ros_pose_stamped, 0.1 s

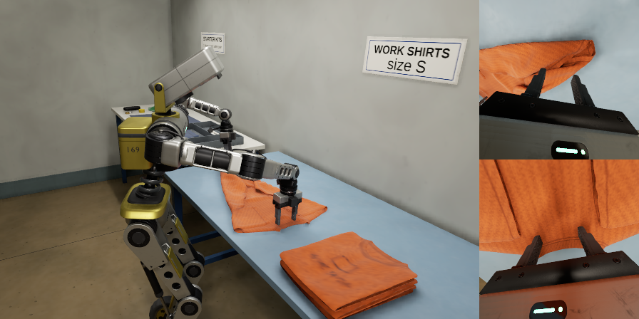R 511 -64 14, 0 0 -100, 89 46 0, 70. L 288 429 122, 8 -19 -98, 27 95 -16, 50. Base. Camera 242 -1301 724, 6 94 -34, 100 -5 2
right_pose: {position: {x: 0.5109, y: -0.0636, z: 0.0143}, orientation: {x: -0.520, y: -0.854, z: 0.002, w: 0.001}}
right_gripper: {position: 0.0701}
left_pose: {position: {x: 0.2875, y: 0.4288, z: 0.1219}, orientation: {x: 0.134, y: 0.985, z: -0.088, w: 0.055}}
left_gripper: {position: 0.0501}
base: {forward: 0.0000, left: 0.0000, turn_left: 0.000}

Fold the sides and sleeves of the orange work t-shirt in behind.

right_pose: {position: {x: 0.5108, y: -0.0637, z: 0.0104}, orientation: {x: -0.520, y: -0.854, z: 0.001, w: 0.000}}
left_pose: {position: {x: 0.2954, y: 0.4126, z: 0.1214}, orientation: {x: 0.199, y: 0.976, z: -0.074, w: 0.045}}
left_gripper: {position: 0.0506}
